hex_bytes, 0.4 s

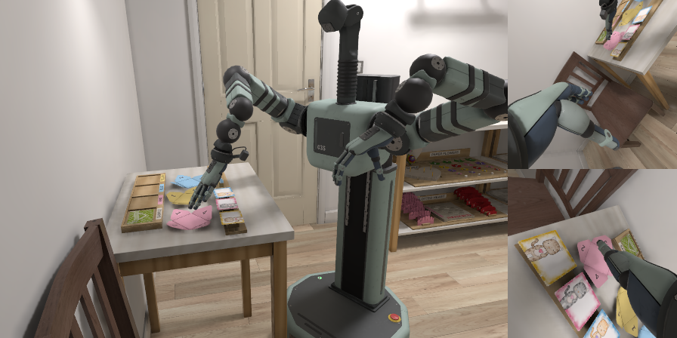R -111 415 993, 28 95 12, -88 30 -36, 24, tips 47 87 63, 22 118 85, 3 129 85, -15 122 82. L 223 274 754, 0 100 1, 100 0 4, 81, tips 13 10 103, 18 -89 104, 3 -89 105, -11 -90 102. Base. Camera 476, -1 31 95, 100 3 0

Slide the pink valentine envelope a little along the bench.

7CB86F926818815819B5E800800800800800800800800800800800800800800800800800800000800800800800800800800800800800800800800800800
